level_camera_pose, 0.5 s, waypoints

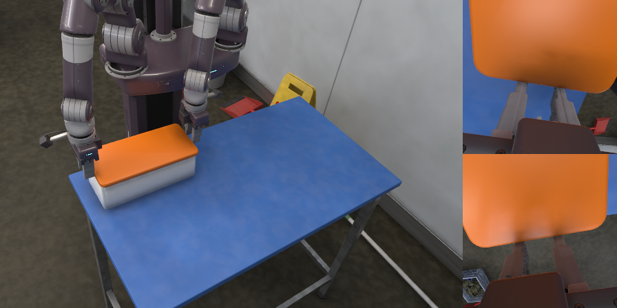R -317 886 823, -5 100 4, 55 6 -83, 32. L -30 895 1015, -2 100 8, -55 -7 83, 31. Base. Camera 1016, 7 69 72, 99 -11 0
R421722456495600504555506417032 L493724504498600508445493583031 B500500500

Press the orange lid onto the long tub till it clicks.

R421724457496600507555507417032 L490724502497600506445493584031
